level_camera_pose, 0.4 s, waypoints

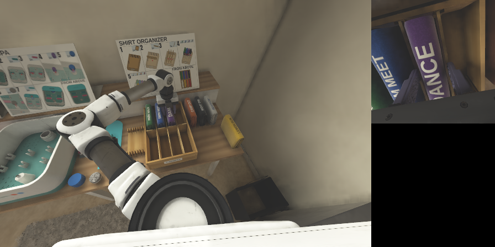R -97 537 513, 0 100 0, 97 0 24, 50. Base. Camera 643, 0 78 62, 100 0 0
R476634378500600500597500524050 B500500500

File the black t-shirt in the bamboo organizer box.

R482620379500600500597500524050
